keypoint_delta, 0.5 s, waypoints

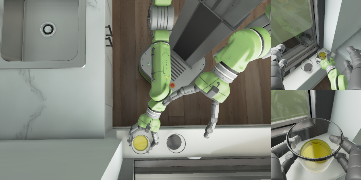R 25 958 -120, -33 43 -84, -93 0 37, 61, tips 19 -40 146, 18 37 146, -18 40 146, -18 -42 146. L 159 646 3, -50 52 -69, -77 10 63, 126, tips 18 74 147, 18 -74 147, -18 -74 147, -18 74 147. Camera 1016, 1 99 12, 100 -1 0

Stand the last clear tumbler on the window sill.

R500501501504500499496500502t500499500i500501500m500501500r500499500 L500500501501499499501499499
